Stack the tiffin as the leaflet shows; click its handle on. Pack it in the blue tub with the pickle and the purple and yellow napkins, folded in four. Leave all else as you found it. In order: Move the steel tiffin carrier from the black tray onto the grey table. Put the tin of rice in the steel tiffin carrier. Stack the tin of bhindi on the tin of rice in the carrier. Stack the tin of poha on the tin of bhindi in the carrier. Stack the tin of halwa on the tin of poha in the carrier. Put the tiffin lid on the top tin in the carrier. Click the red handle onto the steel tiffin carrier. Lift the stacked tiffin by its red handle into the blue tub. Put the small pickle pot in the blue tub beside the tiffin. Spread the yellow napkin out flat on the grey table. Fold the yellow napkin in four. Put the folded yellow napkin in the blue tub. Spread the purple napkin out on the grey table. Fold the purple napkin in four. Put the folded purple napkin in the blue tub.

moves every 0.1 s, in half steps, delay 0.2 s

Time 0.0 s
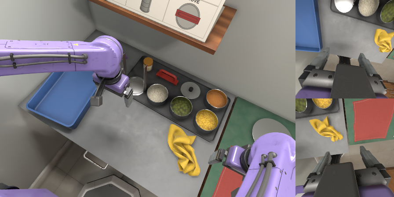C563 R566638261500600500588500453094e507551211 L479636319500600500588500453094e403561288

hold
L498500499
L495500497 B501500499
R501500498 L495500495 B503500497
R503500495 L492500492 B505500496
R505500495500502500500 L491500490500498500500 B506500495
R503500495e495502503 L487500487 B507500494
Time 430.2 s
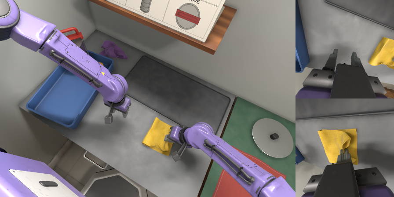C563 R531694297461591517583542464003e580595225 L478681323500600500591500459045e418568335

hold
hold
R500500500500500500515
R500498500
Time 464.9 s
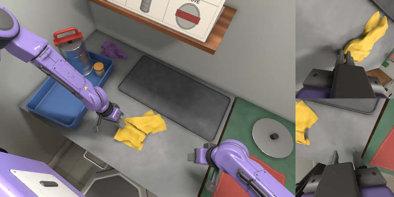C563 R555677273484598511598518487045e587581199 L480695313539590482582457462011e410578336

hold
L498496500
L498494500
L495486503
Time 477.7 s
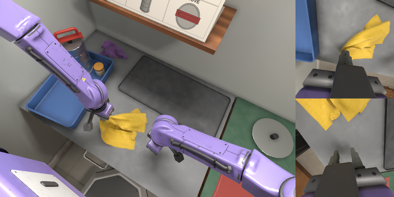C563 R516683287497600499561502579039e572585240 L461677316499600500592501462002e418551329

R462510515501474498500
R476504510 L498500500
R487502505502492500500
hold
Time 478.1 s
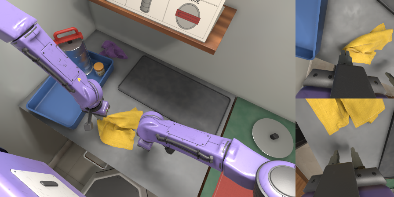C563 R509685290500600499547501588039e566588247 L458679317499600501597501476002e416552330

hold
hold
R489504498500496500500
R477510497502490500500
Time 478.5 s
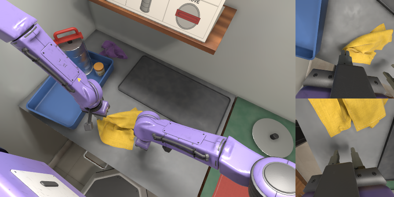C563 R506685291500600500542500591039e565588248 L458679317499600501597501477002e416552330

R460518497502484500500
R450522498502480500500
R444526497502478500500e465528525
R443526495504476499500
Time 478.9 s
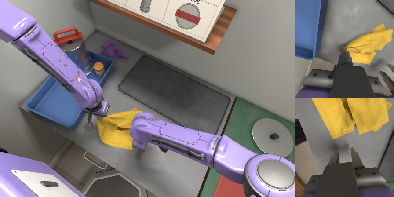C563 R502687291500600501537499593039e563589250 L458679317499600501597501477002e416552330

R448526496504478499500
R454526497504482499500
R467530498
R479532497
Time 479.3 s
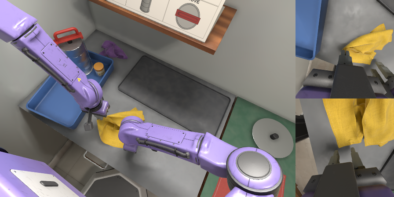C563 R493691290501600502525498597039e557593254 L458679317499600501597501477002e416552330

R487530497500498500500
R494524499
Re496516499
R498508499
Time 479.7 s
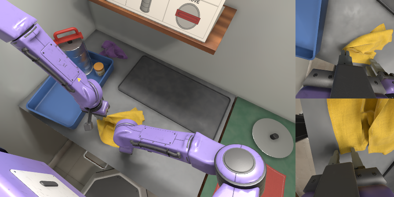C563 R489696290501600503521497598039e553597256 L458679317499600501597501477002e416552330

hold
hold
hold
hold
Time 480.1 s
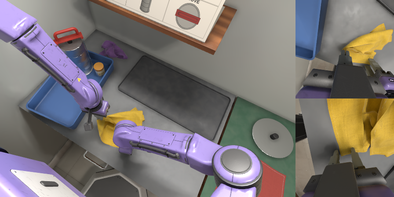C563 R489698290501600503521497598039e552599256 L458679317499600501597501477002e416552330

R500502500
R500504500
R500506500
R500506500
R500506500
R500506500
R500506500
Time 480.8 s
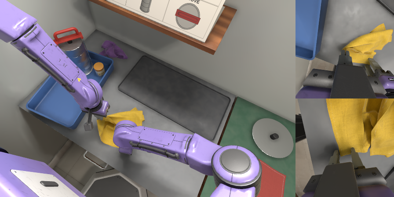C563 R489699290501600503521497598039e552599256 L458679317499600501597501477002e416552330

R500506500500500500494
R500506502
R501506506500500500493
R502504508
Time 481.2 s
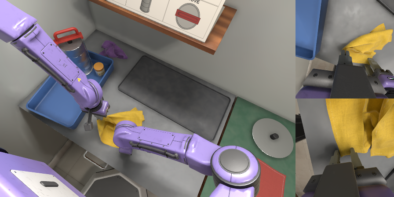C563 R489699290501600503521497598033e552600256 L458679317499600501597501477002e416552330

R504504507500500500493
R504506509
R504506507500500500494
R504504507
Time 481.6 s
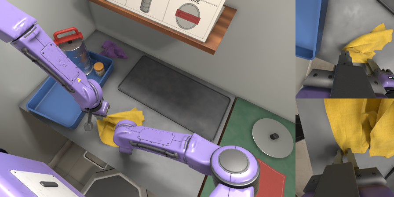C563 R489699291501600503521497598019e551600256 L458679317499600501597501477002e416552330

R503504505500500500495
R504504507
R503506505500500500497
R503506505
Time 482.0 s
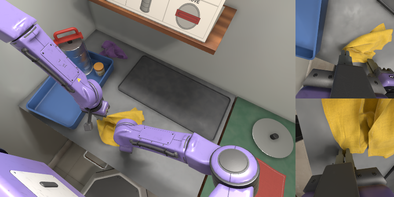C563 R489699292501600503521497598010e551600256 L458679317499600501597501477002e416552330

R501504504500500500497
R501504506
R501506506500500500497
R503506505
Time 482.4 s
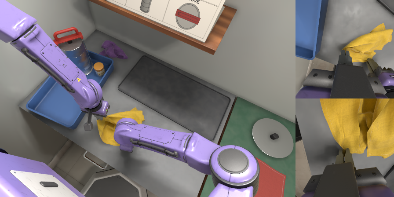C563 R489699293501600503521497598009e551600256 L458679317499600501597501477002e416552330

R503506503500502500497
hold
hold
hold
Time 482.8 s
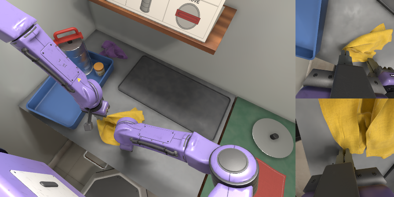C563 R489699293501600503521497598008e551600256 L458679317499600501597501477002e416552330

R507496502 L502496501498492500500
R513484501498502500500 L502490501498484500500
R523468501498506500497 L505482503500472498500
R529452499496508501500 L505478503500462500500
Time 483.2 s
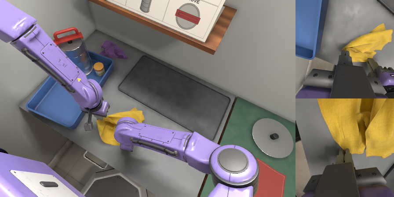C563 R490699294501600503521497598007e551599256 L458679317499600500598501479002e416552330

R531444499498510500497e534460486 L507474502500456500500
R532442496496510501500e533462484 L507472504500454500500
R532442496496510501500e533464482 L507472504500454500500
R533442498496508501500e529464483 L507472504500454498500
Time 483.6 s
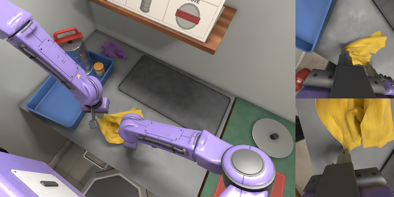C563 R494691294500600502526498597002e555594255 L459675318500600500600500500002e416549329

R533442500498508500500e530460480 L509472504498456499500
R535442502498508500500e533462476 L514468505498460499500
R540442505499508502500 L517466504498464499500
R543444506501508504500 L520464506497466497500
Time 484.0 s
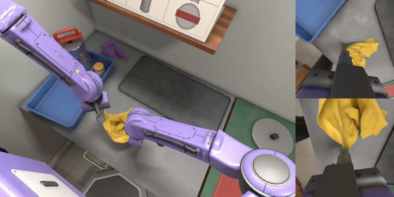C563 R500682293500600500530500595002e560588252 L460670319500600499597500525002e415545326

R545446508501506506500 L522464505495468497500
R543446508501506506500 L522464505495468495500e478488493
R543444508501506506500 L522464507495470495500e480488493
R543444508501508504500 L522464507497470495500e481488490
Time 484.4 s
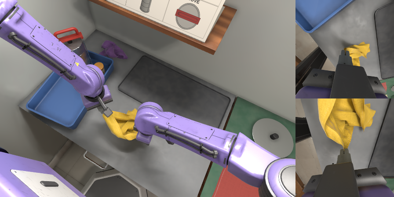C563 R507672294497600501534500594002e566582247 L463664320502600498590499544002e413542324

R543444508501508504500 L522464507497470497500e487486489
R543446508501508504500 L522462505497470497500
R545444508501506506500 L522462505497470497500
R545446508501506506500 L522462507497468497500
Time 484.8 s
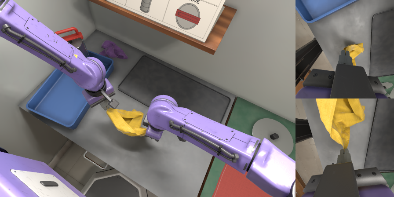C563 R513664296495600502538500593002e572577241 L466659321505600496582498557002e409540323

R545444510501506506500e522480462 L522462507495468497500
R544444510503506503500e518482465 L525460509495470495500
R542444513503504503500e518486465 L527456510495474495500
R542446513501502504500 L532452515495476495500
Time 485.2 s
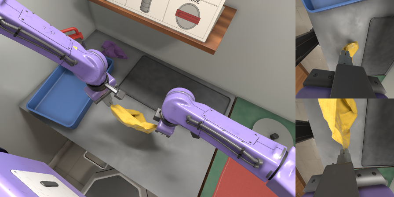C563 R520655297492600503541500591002e576573234 L470653322508600496571498571002e408537320

R543446515501502506500 L535448516495478497500
R545446516501500506500 L537448518495478497500e494492493
R545446516503500505500 L537446518495480497500e497492495
R545444516503500505500 L537446518495480497500e497494495
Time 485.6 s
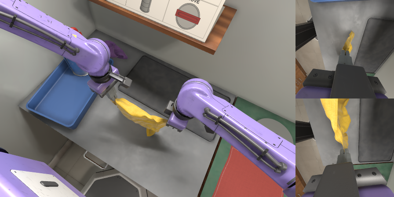C563 R527646299489599505542500591002e578570229 L475645324511599494560498580002e406535319

R543446516 L538446520495480495500
R543448516501500504500 L538446520495480495500
R545450518501500504500 L542450521497484497500
R548454519 L544454522498488499500
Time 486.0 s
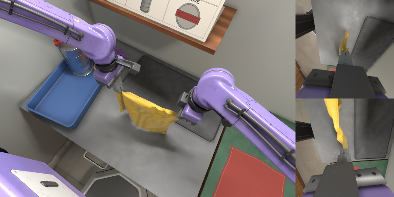C563 R536636302486599506542500591002e580568225 L482635327514599492548500587002e406534318

R554458520 L547460524
R555462524e501498496 L549462525
R548470521 L542470523
R537478518 L533476519
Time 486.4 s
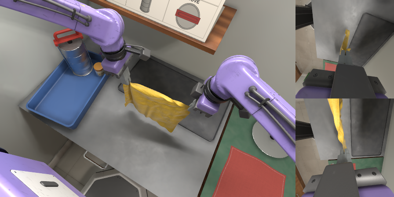C563 R544628305484599507542501591002e580566223 L489627331515598492543501590002e409532317

R523486509 L519486512
hold
hold
hold
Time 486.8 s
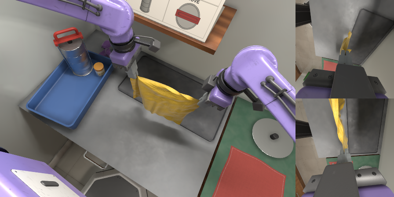C563 R550624308484599507542501591002e580566224 L494624334516598492543501590002e413533317

R500500500
hold
hold
hold
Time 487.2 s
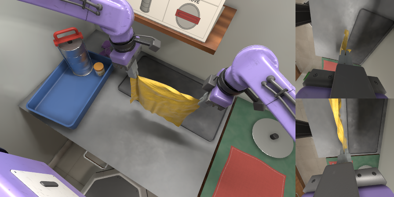C563 R550624308484599507542501591002e580566223 L495623334516598492543500590002e414533317

hold
hold
hold
hold
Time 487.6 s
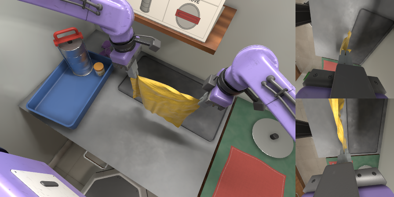C563 R550624308484599507542501591002e580566223 L495624334516598492543500590002e414533317

hold
hold
hold
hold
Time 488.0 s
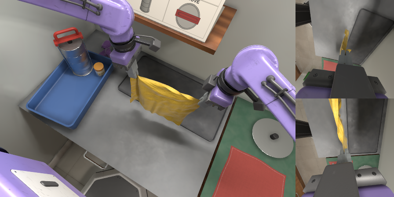C563 R550624308484599507542501591002e580566223 L495624334516598492543500590002e414533317

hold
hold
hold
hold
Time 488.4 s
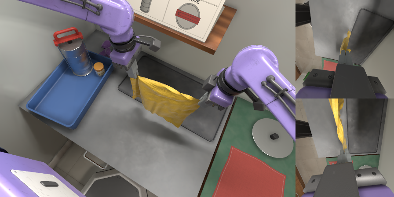C563 R550624308484599507542501591002e580566223 L495624334516598492543500590002e414533317

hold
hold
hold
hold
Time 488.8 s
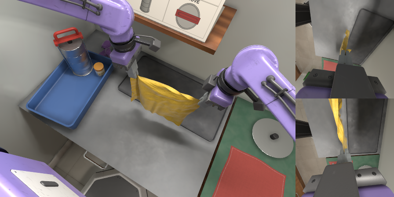C563 R550624308484599507542501591002e580566223 L495624334516598492543500590002e414533317

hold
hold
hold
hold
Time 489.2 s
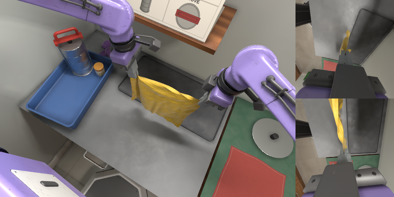C563 R550624308484599507542501591002e580566223 L495624334516598492543500590002e414533317

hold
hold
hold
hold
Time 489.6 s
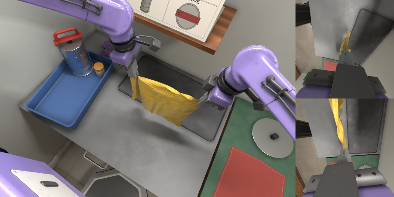C563 R550624308484599507542501591002e580566223 L495624334516598492543500590002e414533317

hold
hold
R500500500 L500502500
R503506505 L501508504e500508508
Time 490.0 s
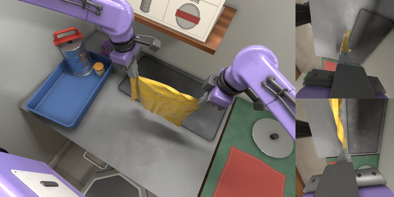C563 R550624308484599507542501591002e580566223 L495624334516598492543500590002e414533317

R507514511 L505516511
R512528518 L509528520
R518538523502502500500 L511540528
R518548523502502501500 L510550526501498498500
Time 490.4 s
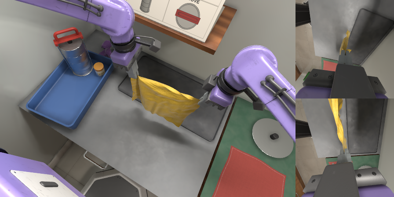C563 R550625309484599507542501591002e580566224 L495625335516598492543501590002e414533318

R514550515503502503500 L509552519
R502550500503500505500 L500552500501500496500e504522518
R491548481506500507500 L490548482499500494500
R482544467506500507500e519528467 L480544468
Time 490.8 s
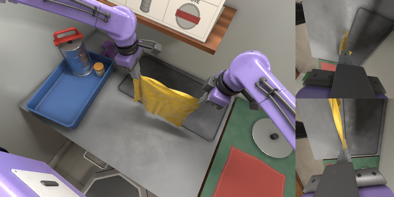C563 R553633313483598507543501590002e579569227 L497633339516598492542500591002e417537321

R478538458e519524460 L476540459497500495500
R475536455501500506500 L475536455
R474536453501500506500 L474536453497500497500e498490490
R475540455 L475538455e511482485
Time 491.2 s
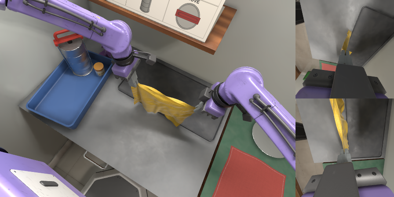C563 R550640307480597510543499590002e582574222 L494640334519598491542500591002e416539322

R477540454501500504500 L475540457500500498500
R477540456 L477540456500500498500
R477540456501500504500 L477540456
R475542457 L475540457
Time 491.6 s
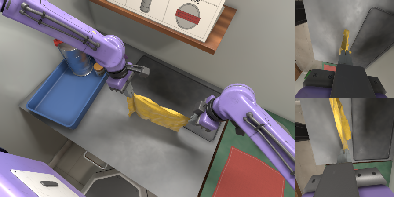C563 R546647300478597511543500590002e584576217 L490647326521597490542500591002e417537321

R475542457501500504500 L475540457500500498500e527488485
R477542456 L475542457497500497500e532490486
R477542456501500504500 L475542457e532494488
R477542456 L475542457e532500495
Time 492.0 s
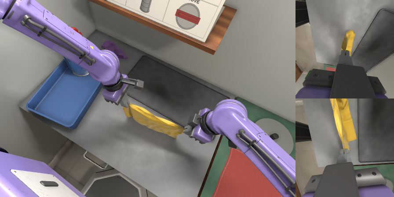C563 R542654293476596511543500590002e586579212 L486654319522597490543500590002e420536319

R478544458499500504500 L476542459498498500500e532506496
R478544458 L478542458496498499500e536508497
R476544459497500505500 L478544458e539512499
R478542458 L478544458494500499500e543514498
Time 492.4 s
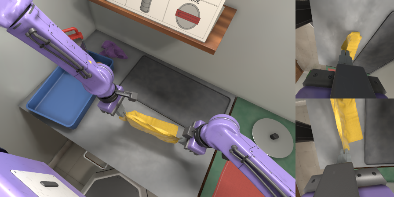C563 R539661286474596511543501590002e586582207 L482661312523597489542501591002e426535318

R475544457497500505500 L478544458e546516495
R478544458497500505500 L476544459496500501500
R478544458 L476544459496500501500
R478544458497500503500 L476544459496500501500
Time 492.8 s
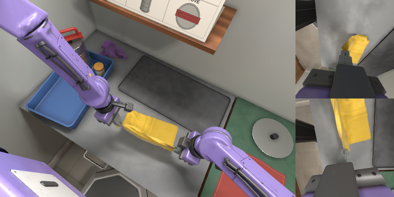C563 R535668279472595510543503590002e587585204 L479668305523596486542503591002e433538317

R478544458 L478544460
R478546460e499524486 L478546460498500500500
R480546460499502502500 L478546460498500500500
R478546460 L478546460
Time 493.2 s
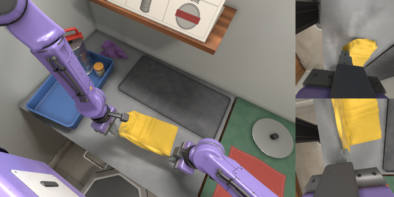C563 R531676272470595509542505590002e587588202 L475676298523596484542505591002e442541316

R478546460499500502500 L478546460498500500500
R479548462498500500500 L479548462
R481550463 L479548464
R481550465 L480550468e543554492
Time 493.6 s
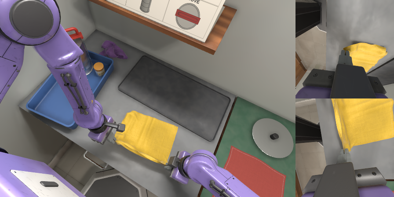C563 R528683265469595508543506590002e587592200 L472683292523596483542506590002e453547313

R482548467 L482548469e533556498
R485542473 L485542473e522550505
R489530480 L489530480e515538503
R493518489 L493518489
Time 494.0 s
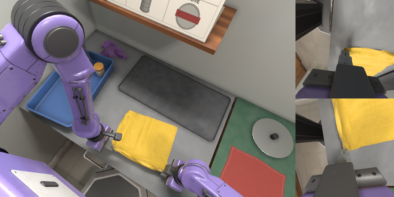C563 R525692260469595508543507590002e586595200 L469692286523596483542506590002e461555311

R497508495 L497508495
hold
hold
hold
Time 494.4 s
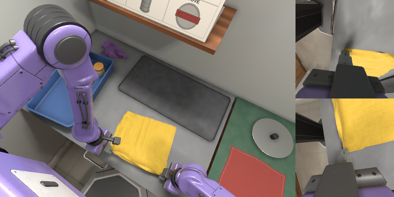C563 R523695258469595508543507590002e586597200 L467695284523596483542506590002e463560311

R500500500500500500526 L500500500500500500526
hold
hold
hold
hold
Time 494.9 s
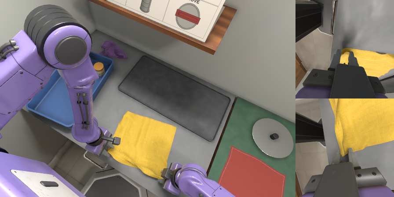C563 R523695258469595508543507590028e586597199 L467695284523596483542506590028e463560311

hold
R500498500
L498498500498500500500
R500498498498500500500 L498498499
R496496493495500503500 L496496493493500504500
R492494485489500507500 L494494485489500507500
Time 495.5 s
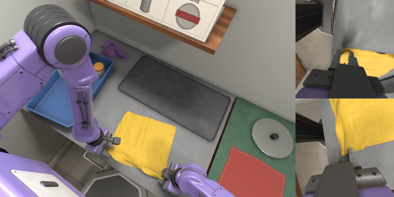C563 R523695258469595508543507590028e586597199 L467695284523596482542507590028e463560311

R491490478482500510500 L491490478484500510500
R489484472478500511500 L487484472480500511500
R490476476480500509500e502492500 L488476476480500511500
R490468482485500508500 L491468481483500508500
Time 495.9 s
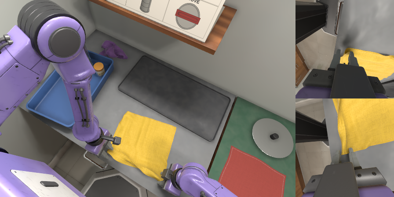C563 R522694255466594501543514589028e586597200 L466694281519595476542514590028e459560314

R492458492491500504500 L494458491
R496452501 L498452500497500503500
R504454516499496496500 L503454512503500503500
R507462529502494489518 L509462522507498504518
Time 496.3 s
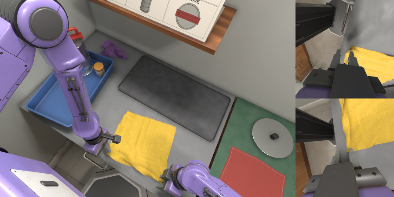C563 R521688252462592494542523588028e586595199 L465688279515594469541523588028e451557320

R511474547504492483500 L512474534514496507500
R514484558505492478500e495490557 L517484543519496510500
R518490568506490474500e493490565 L520490551521496511500
R519492570508490471500e488492571 L523492552523496511500
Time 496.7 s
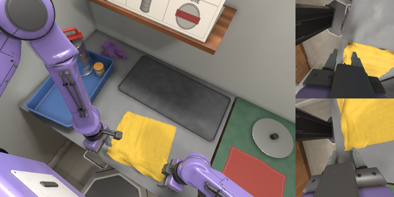C563 R522682257468595494541520589046e587591202 L466682283513596473539520590046e449549317

R519492572508490471500 L523492552523496511500
R519490572508490471500 L521492553523496511500
R519490570508490473500 L521492553523496511500
R518490566506490474500 L518492549521496511500
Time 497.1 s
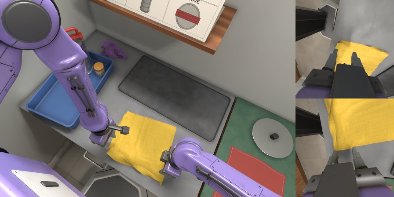C563 R525681269483599496538510592046e585590214 L470681291507599486536511593046e455544308

R514492552505492478500 L516494539518496508500
R511494538505494485500e486494534 L511494528514496507500
Re493502514 L506496517
hold
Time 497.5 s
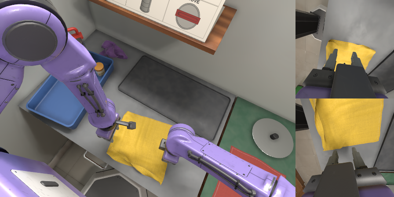C563 R528680278496600498534503594046e581587225 L472680298501600496534503594046e461541299

R500500502 L500500502
hold
hold
hold
